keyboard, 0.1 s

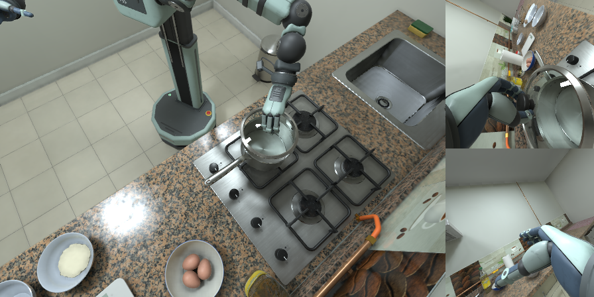R -590 398 578, 87 -4 -49, -47 -38 -80, 81, tips 13 -10 103, 18 89 104, 3 90 105, -11 90 102. L 151 525 311, 21 94 -27, 49 14 86, 29, tips 13 -19 104, 19 -60 106, 4 -61 106, -10 -54 102. Camera 755, 2 91 41, 100 -2 0

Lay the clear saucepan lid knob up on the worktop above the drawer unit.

L> x15
